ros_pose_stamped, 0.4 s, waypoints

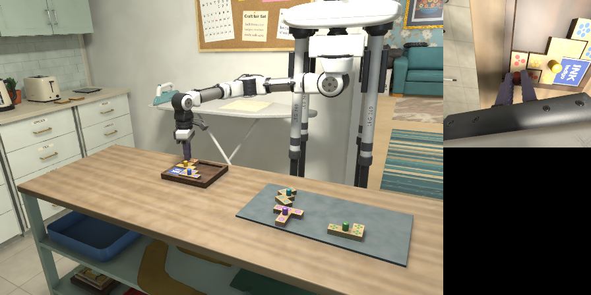R 527 -524 45, -1 1 -100, 98 20 -1, 15. Base. Camera 1597 47 518, -87 -34 -34, -35 94 -5
pose: {position: {x: 0.5273, y: -0.5237, z: 0.0452}, orientation: {x: -0.632, y: -0.775, z: 0.000, w: 0.005}}
gripper: {position: 0.0146}
base: {forward: 0.0000, left: 0.0000, turn_left: 0.000}

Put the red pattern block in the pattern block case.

pose: {position: {x: 0.5271, y: -0.5238, z: 0.0435}, orientation: {x: -0.632, y: -0.775, z: 0.000, w: 0.004}}
gripper: {position: 0.0246}
base: {forward: -0.0001, left: -0.0001, turn_left: 0.000}
